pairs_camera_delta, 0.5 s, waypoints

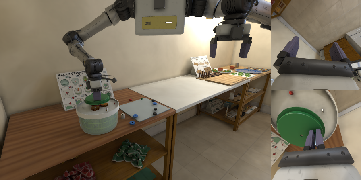R -211 40 800, 1 95 32, 28 31 -91, 7. L 348 -134 545, 1 95 32, 98 4 -17, 94. Base. Camera 498, -1 -95 -32

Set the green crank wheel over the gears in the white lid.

R: position x=+4 y=+11 z=+4 rotation rx=-0.1 ry=-2.9 rz=-1.7 grip=-7 | base forward=+0 left=+0 turn_left=+0.0
